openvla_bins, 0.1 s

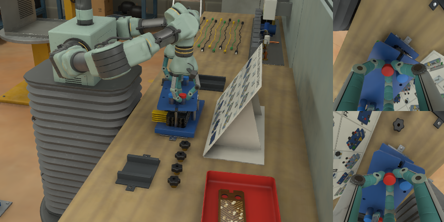R 56 -51 1311, -1 89 46, -98 -11 19, 16, tips 0 -16 146, 19 7 146, -9 9 145. L 38 -126 1465, -1 89 46, 59 -37 71, 17, tips 0 15 145, 15 -8 146, -15 -8 145. Base. Camera 692, 1 -89 -46

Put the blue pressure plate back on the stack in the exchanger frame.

128 128 128 128 130 129 63 128 128 128 128 128 128 128 128 128 129 127 128 127 129 129 46 128 128 128 128 128 128 128 128 128 128 128 128
